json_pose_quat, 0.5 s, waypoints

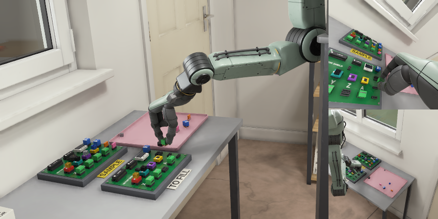R 320 315 84, 5 0 -100, 99 10 5, 2, tips 19 40 148, 22 69 150, 8 54 76, -13 51 67. Camera -623 1045 576, 75 -58 -32, -64 -77 -9
{"arm": {"position": [0.320, 0.315, 0.084], "rotation": [0.018, 0.669, 0.743, 0.016], "gripper": 0.002, "thumb": [0.019, 0.040, 0.148], "index": [0.022, 0.069, 0.150], "middle": [0.008, 0.054, 0.076], "ring": [-0.013, 0.051, 0.067]}}

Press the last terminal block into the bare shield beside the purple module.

{"arm": {"position": [0.254, 0.380, 0.070], "rotation": [0.010, 0.580, 0.814, 0.015], "gripper": 0.000, "thumb": [0.020, 0.052, 0.145], "index": [0.024, 0.058, 0.147], "ring": [-0.013, 0.051, 0.068]}}
